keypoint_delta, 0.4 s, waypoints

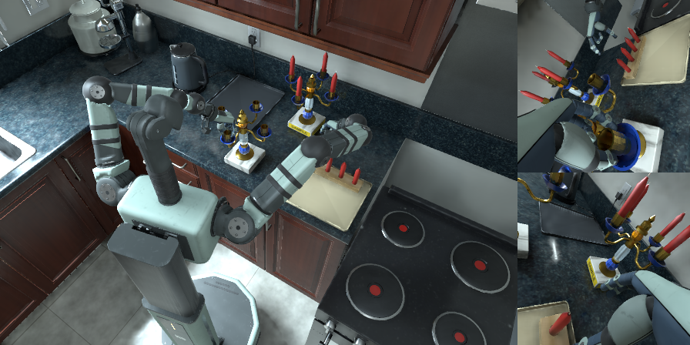R 247 1024 971, -26 97 -3, -12 0 99, 74, tips 12 -4 104, 20 83 105, 5 83 105, -8 34 55. L -130 966 949, 0 100 0, -90 0 -44, 8, tips 1 -25 104, 23 -53 105, 5 -37 59, -8 -36 52. Base. Camera 1212, -1 78 62, 100 1 0

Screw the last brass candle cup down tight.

R500500500501501496500501505t500499500i500499500m500500500r500500500 L500500501504501501496501497t493500500i506499500m500500499r500500500 B500500500
